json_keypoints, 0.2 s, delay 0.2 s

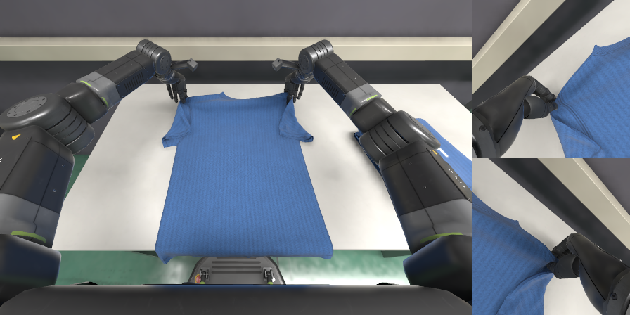R 692 -209 74, -14 0 -99, 99 -1 -14, 0, tips 12 46 122, 23 51 126, 2 52 128, -12 47 122, -28 49 109. L 693 220 73, -13 0 -99, -99 1 13, 0, tips 17 -47 124, 23 -56 127, 7 -52 127, -13 -47 122, -27 -49 110. Base. Head 0 52. Camera 105 0 532, 56 0 -83, 0 -100 0
{"right": {"points": [708.7, -209.2, 192.7, 682.4, -209.0, 75.2, 702.2, -209.2, 72.5], "thumb": [12.2, 46.1, 122.4], "index": [22.5, 51.0, 125.9], "middle": [2.1, 52.4, 127.8], "ring": [-12.4, 46.7, 122.0], "little": [-27.9, 49.0, 108.8]}, "left": {"points": [709.2, 219.4, 192.3, 683.2, 219.6, 74.7, 703.1, 219.5, 72.0], "thumb": [16.9, -46.7, 124.1], "index": [23.2, -55.9, 127.2], "middle": [7.4, -52.1, 126.8], "ring": [-12.8, -47.0, 122.0], "little": [-27.2, -49.1, 109.6]}, "base": [0.0, 0.0, 0.000], "head": [0.002, 0.906]}

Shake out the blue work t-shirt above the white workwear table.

{"right": {"points": [713.0, -209.3, 191.5, 689.7, -209.1, 73.3, 709.6, -209.3, 71.1], "thumb": [21.2, 82.4, 99.3], "index": [17.6, 24.8, 111.8], "middle": [4.8, 35.2, 117.9], "little": [-27.8, 48.9, 108.7]}, "left": {"points": [713.5, 219.5, 190.5, 690.3, 219.7, 72.3, 710.6, 219.6, 70.1], "thumb": [21.4, -86.6, 98.6], "index": [18.0, -27.1, 113.4], "middle": [4.8, -38.0, 118.8], "little": [-27.6, -49.6, 109.6]}, "head": [0.002, 0.905]}
